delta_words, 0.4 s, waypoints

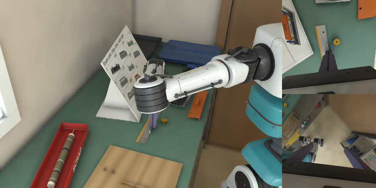R 788 461 1175, 0 100 0, 96 0 28, 128. L 57 764 931, -1 100 0, 94 0 -34, 2. Base. Camera 782, 0 55 83, 100 -1 0

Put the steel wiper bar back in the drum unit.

L right 4 up 55 away 5 tipaway 0 close 2 B500500500
